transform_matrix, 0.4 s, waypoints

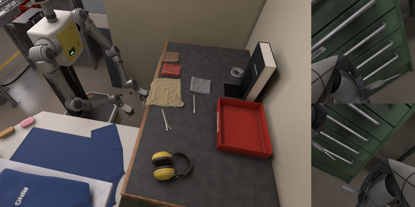R 499 -95 440, 0 3 -100, 98 -19 0, 0, tips 17 37 122, 20 60 123, 7 48 69, -11 46 62. L 589 99 431, 0 -2 -100, -100 0 0, 0, tips 18 -40 122, 19 -61 124, 7 -48 69, -11 -47 60. Base. Camera 924 -1001 1820, -12 61 -78, 98 18 -1
right matrix: 0.186 0.983 0.004 0.499 0.982 -0.186 0.033 -0.095 0.033 -0.002 -0.999 0.440; gripper: 0.000; thumb: 0.017 0.037 0.122; index: 0.020 0.060 0.123; middle: 0.007 0.048 0.069; ring: -0.011 0.046 0.062
left matrix: -0.001 -1.000 0.000 0.589 -1.000 0.001 -0.018 0.099 0.018 0.000 -1.000 0.431; gripper: 0.000; thumb: 0.018 -0.040 0.122; index: 0.019 -0.061 0.124; middle: 0.007 -0.048 0.069; ring: -0.011 -0.047 0.060
base: 0.000 0.000 0.000

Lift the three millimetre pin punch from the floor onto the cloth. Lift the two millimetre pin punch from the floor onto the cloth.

right matrix: 0.186 0.983 0.004 0.498 0.982 -0.186 0.033 -0.095 0.033 -0.002 -0.999 0.449; thumb: 0.017 0.041 0.121; index: 0.020 0.055 0.121; middle: 0.007 0.048 0.070
left matrix: -0.001 -1.000 0.000 0.589 -1.000 0.001 -0.018 0.099 0.018 0.000 -1.000 0.440; thumb: 0.016 -0.046 0.120; index: 0.020 -0.057 0.122; middle: 0.007 -0.048 0.068; ring: -0.011 -0.047 0.061
